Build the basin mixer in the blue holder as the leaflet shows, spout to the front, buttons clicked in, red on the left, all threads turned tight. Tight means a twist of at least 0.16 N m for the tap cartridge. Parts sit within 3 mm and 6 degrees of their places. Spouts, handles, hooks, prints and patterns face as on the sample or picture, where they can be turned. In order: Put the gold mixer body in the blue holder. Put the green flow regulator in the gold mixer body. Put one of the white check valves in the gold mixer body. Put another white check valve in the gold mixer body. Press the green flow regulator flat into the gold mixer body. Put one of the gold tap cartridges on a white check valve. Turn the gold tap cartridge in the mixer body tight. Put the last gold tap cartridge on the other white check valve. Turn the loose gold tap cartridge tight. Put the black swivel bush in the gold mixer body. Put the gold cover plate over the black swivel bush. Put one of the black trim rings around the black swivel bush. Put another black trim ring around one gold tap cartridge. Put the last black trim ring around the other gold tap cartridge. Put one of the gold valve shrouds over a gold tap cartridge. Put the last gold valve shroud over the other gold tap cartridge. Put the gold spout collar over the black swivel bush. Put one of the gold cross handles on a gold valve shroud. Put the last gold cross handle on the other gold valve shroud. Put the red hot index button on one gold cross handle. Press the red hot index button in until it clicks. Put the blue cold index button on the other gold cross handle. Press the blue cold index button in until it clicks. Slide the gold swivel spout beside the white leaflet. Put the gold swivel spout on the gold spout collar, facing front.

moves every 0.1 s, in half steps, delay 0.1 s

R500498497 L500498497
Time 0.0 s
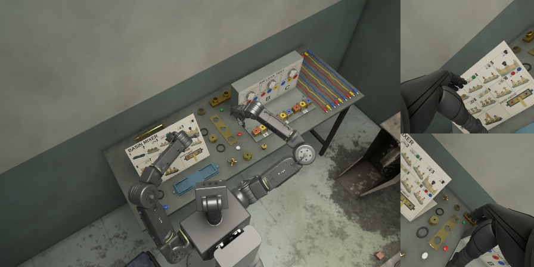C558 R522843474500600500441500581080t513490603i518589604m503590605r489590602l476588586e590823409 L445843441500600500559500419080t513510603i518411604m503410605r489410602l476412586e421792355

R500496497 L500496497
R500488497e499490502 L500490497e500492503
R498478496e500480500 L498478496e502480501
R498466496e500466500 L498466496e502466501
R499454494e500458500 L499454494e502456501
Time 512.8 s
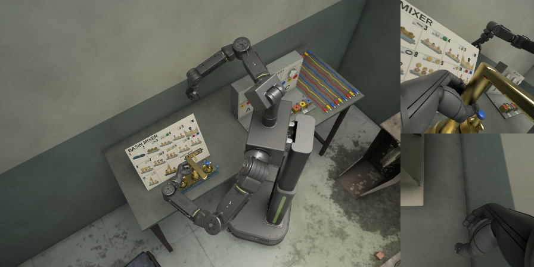C558 R465872534545589499414543527034t513516604i520563606m506563605r492534555l482533550e533805560 L460884429587527540541502409019t517477604i517447605m504444605r490442602l475448592e490863347

Lt500501500i500498500m500497499r500498500l500497500
Lt500502500i500497500m500496500r500497500l500496500
Lt498510500i500490500m500491500r500491500l500487500
Lt497515500i500485500m500486500r500486500l500482500
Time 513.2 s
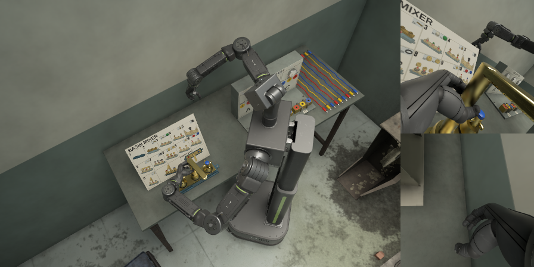C558 R465872534545589499414543527034t513516604i520563606m506563605r492534555l482533550e533805560 L460884429588527540541502409024t517479604i517444605m504440605r490439602l475444592e490863347

Lt496518501i501481501m500483501r500483500l501480499
Lt497518500i501481500m499482500r500482500l501485497
Lt498513500r500489500l502491497
Li500493500m500494500l501494497
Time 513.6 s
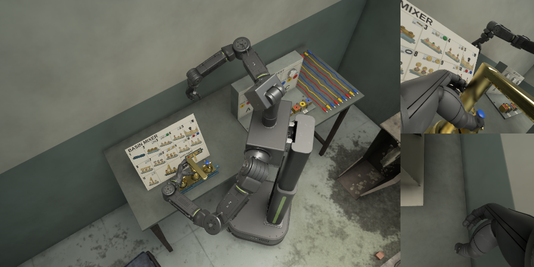C558 R465872534545589499414543527034t513516604i520563606m506563605r492534555l482533550e533805560 L460884429588527540541502409061t514497604i518424606m504423606r490421602l476423591e490863347

Lm500499500l501497499
hold
hold
Ll500499500
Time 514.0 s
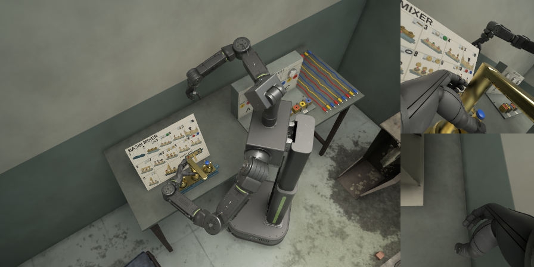C558 R465872534545589499414543527034t513516604i520563606m506563605r492534555l482533550e533805560 L460884429588527540541502409075t513505604i518417606m503417605r490416602l477418589e490863347

L492498494500500497500
L476498486498500496500e478484505
L458494476e464472510
L441488471e451456510
L437482470e441440509
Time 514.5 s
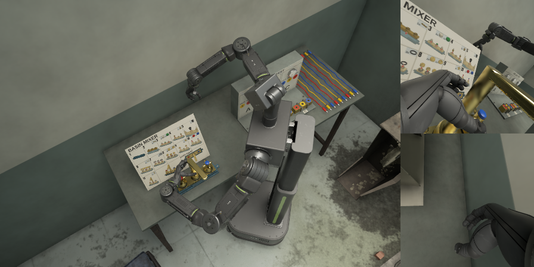C558 R465872534545589499414543527034t513516604i520563606m506563605r492534555l482533550e533805560 L457884427588526540541501409075t513505604i518417606m503417605r490416602l477418589e488861347

L440480473e437426508
L456484478e451436507
L476490486e469458506
hold
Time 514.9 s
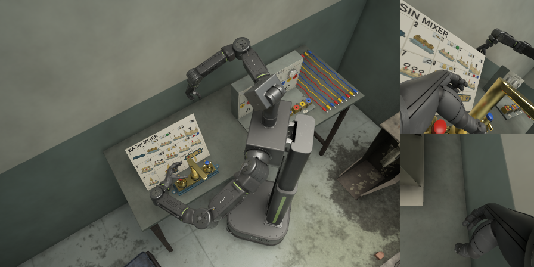C558 R465872534545589500414543527034t513516604i520563606m506563605r492534555l482533550e533805560 L446881423588525540541500409075t513505604i518417606m503417605r490416602l477418589e478850348

hold
hold
L504500501t500498501i500499500r500501500l500501500
L515502504500498500500t500493501i500504500m500505500r500505500l500505502
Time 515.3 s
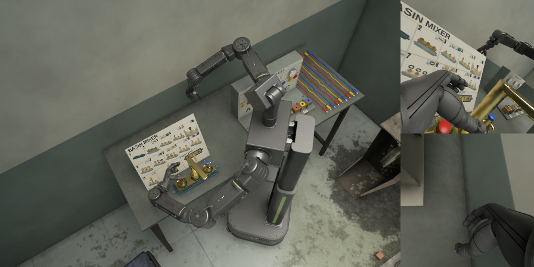C558 R465872534545589500414543527034t513516604i520563606m506563605r492534555l482533550e533805560 L445880422588526540541500409075t513505604i518417606m503417605r490416602l477418589e477848348

L527504508500494500500t500494500
L537506512500488500500m500505500r500505500l499506502
L543508514500486500500t500497500i500503500m500505500r500505500l499505501
L544510515500484500500t500495500i500503500m500505500r500505500l500504500
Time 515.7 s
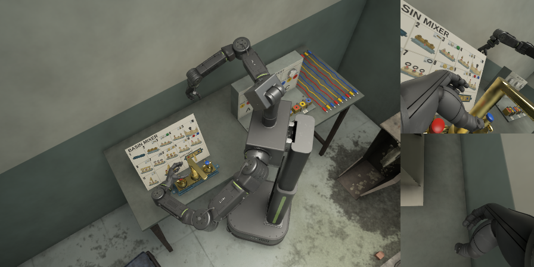C558 R465872534545589499414543527034t513516604i520563606m506563605r492534555l482533550e533805560 L448881423587526542544500410064t513498605i518421606m503422605r490421602l477426592e479848346

L544510515500484500500t500495500i500503500m500505500r500505500l500500499
L540510514500486500500t500496500i500503500m500505500r500505500l499498498e531510474
L537508512500488500500t500496500i500503500m500505500r500505500e532518479
L527504508t500496500i500503500m500505500r500505500
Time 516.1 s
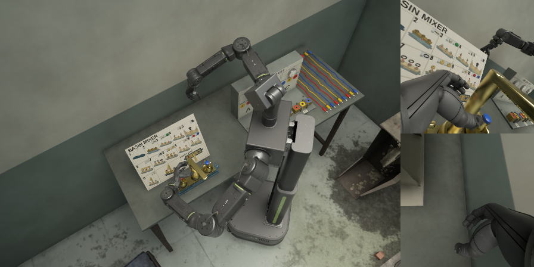C558 R465872534545589499414543527034t513516604i520563606m506563605r492534555l482533550e533805560 L456883426582526551552500415054t513493605i518425606m504428605r490428602l477431593e485849340

Lt500496500i500503500m500505500r500505500l500502499
Lt500496500i500503500m500505500r500505500l500506500
Lt500496500i500503500m500505500r500505500l500506500
Lt500496500i500504500m500505500r500505500l500506500
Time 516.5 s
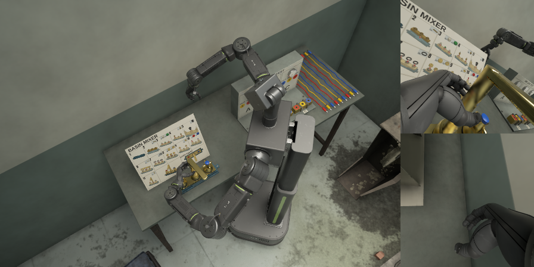C558 R465872534545589499414543527034t513516604i520563606m506563605r492534555l482533550e533805560 L458884427581526553554500416044t513489605i517429606m504435605r490434602l477434591e488851338

Lt500496500m500505500r500505500l500506500
Lt500496500i500504500m500505500r500505500l500506500
Lt500496500i500505500m500505500r500505500l500505500
Lt500496500i500505500m500505500r500505500l500505500
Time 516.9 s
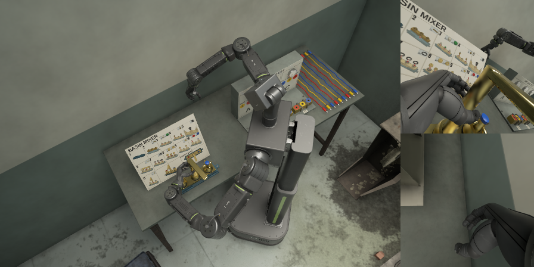C558 R465872534545589500414543527034t513516604i520563606m506563605r492534555l482533550e533805560 L458884427581526553554500416035t513484605i517433606m504440606r490440602l477441591e488851338

Lt500496500i500506500m500506500r500505500l500505500
Lt499500500i500506500m500501500r500505500l500505500
Li500507500r500505500l500505500
Li500507500r499500500l501505500
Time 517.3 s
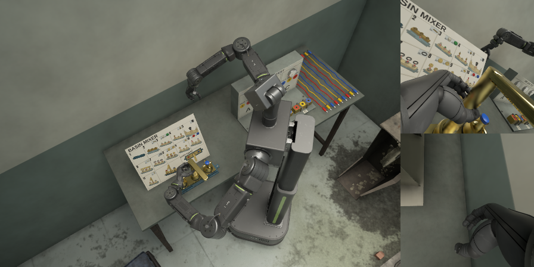C558 R465872534545589499414543527034t513516604i520563606m506563605r492534555l482533550e533805560 L458884427581526553554500416029t513483605i517440606m504443606r490445602l476447591e488851338

Li500507499m500500499l501505500
Lt500499500i500507500l500505500
Lt501491499i500505499m500503499r500502499l500498500
Lt502477494i500510496m500506498r501503499l500497500
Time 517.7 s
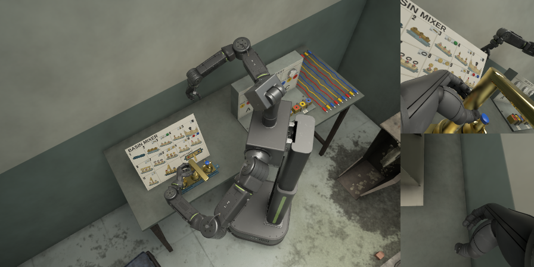C558 R465872534545589499414543527034t513516604i520563606m506563605r492534555l482533550e533805560 L458884427581526553554500416028t512485605i518446606m504443605r489445602l477453592e488851338

Lt504465487i499516493m500509497r501504499
Lt504464485i499518492m500509497r501504499
Lt504463484i499521492m500510497r500505499
L502500504497506500500t505462482i500522491m500511496
L503500505494510501500t505462482m501512495
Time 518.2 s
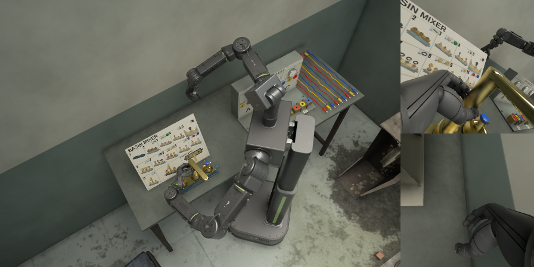C558 R465872534545589500414543527034t513516604i520563606m506563605r492534555l482533550e533805560 L458884427581526553554500416023t513481604i517445605m503444605r490446602l477449592e488851338

L504502508493514502500i497523490r501506498
L504502508493514502500t504460481
L504504508496512502500
L503506505497508500500
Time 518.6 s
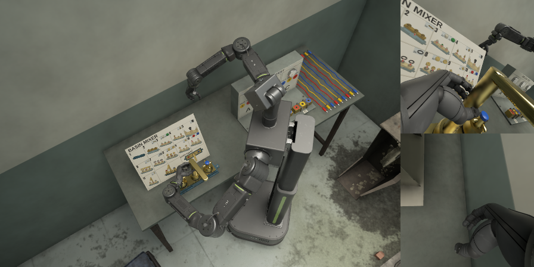C558 R465872534545589500414543527034t513516604i520563606m506563605r492534555l482533550e533805560 L458884428584528547550498413023t513482605i523447605m504445605r490447602l477449592e485851340

L503508502
L503510500
hold
L503512500
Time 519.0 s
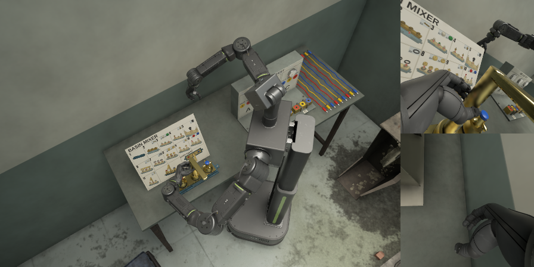C558 R465872534545589499414543527034t513516604i520563606m506563605r492534555l482533550e533805560 L459884429586529543546498411023t514481604i520446606m504445605r490447602l477449592e484851342

L503512500
L503514500
hold
L504512498
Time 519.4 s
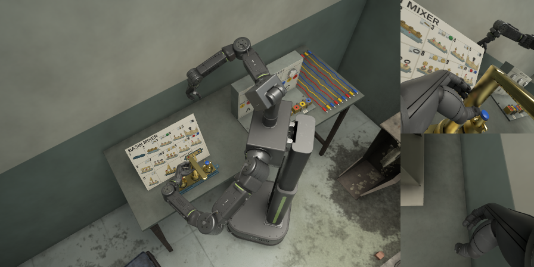C558 R465872534545589500414543527034t513516604i520563606m506563605r492534555l482533550e533805560 L458885429586529543546498411023t516481604i520446606m504445604r490447601l477449592e484852342

Lt500461482m500510497r500503499
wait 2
L504506498t498478494i498512496m499505498r500502500
L504500498t500501500i500501500m500501500r500501500
L504498498i500499500m500499500r500499500l500499500
L504494498t500501500i500498500m500498500r500498500l500498500
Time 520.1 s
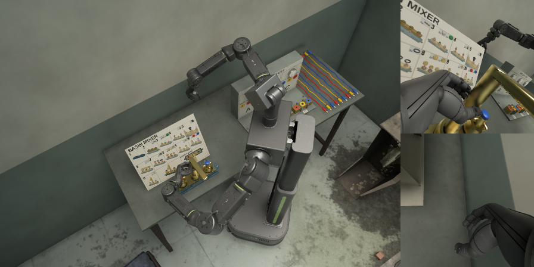C558 R465872534545589499414543527034t513516604i520563606m506563605r492534555l482533550e533805560 L458885429586529543546497411025t517482605i520445606m504445605r490447601l477449592e484852342

Lt500500499i500498500m500498500r500497500l500497500
Lt500501500i500497500m500497500r500497500l500496500
Lt498506499i499492499m500492500r500491500l499487500
Lt497509500i499487499m499486500r500487501l499483501
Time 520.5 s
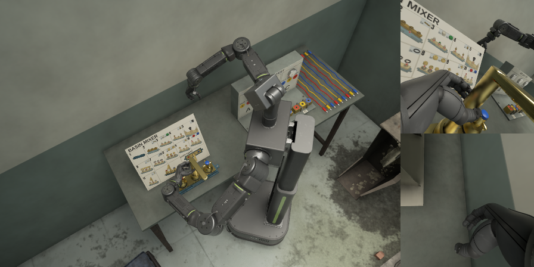C558 R465872534545589500414543527034t513516604i520563606m506563605r492534555l482533550e533805560 L459885429586529543546497411029t517484604i520443606m504442605r490445601l477446592e484851342

Lt497513500i498483500m499482501r500482501l499483500
Lt498512500i499485500m499485500r500483500l501487499
Lt498508500i499491500m500492500
Ll501495498
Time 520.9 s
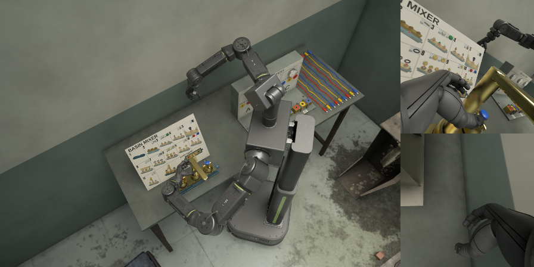C558 R465872534545589499414543527034t513516604i520563606m506563605r492534555l482533550e533805560 L459884429586529543546497411055t514495604i519428606m504427606r490429603l475428592e484851342

Lt499501500l501496499
L498498499t500502500i499498500m500498500r500498500l500496498
L485494490500496500500t500504500i500495500m500495500r500495500l500494497
L467486481500492500500
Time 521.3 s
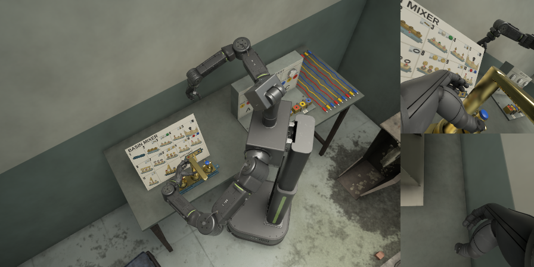C558 R465872534545589500414543527034t513516604i520563606m506563605r492534555l482533550e533805560 L459884429586529543546497411067t513501604i518421605m504421605r490421602l477421590e484851342

L448480469500486500500l500497499
L440474460500482500500
L439472451500480500500
L443470444500478500500
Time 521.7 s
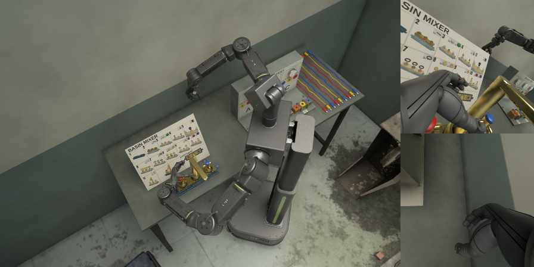C558 R465872534545589499414543527034t513516604i520563606m506563605r492534555l482533550e533805560 L451882425583529548551497414075t513504604i518417605m504417605r490416602l477416588e484850341

L448468440499478502500
L452466438500480500500e507472478
L459468442500482500500
L466474450500486500500
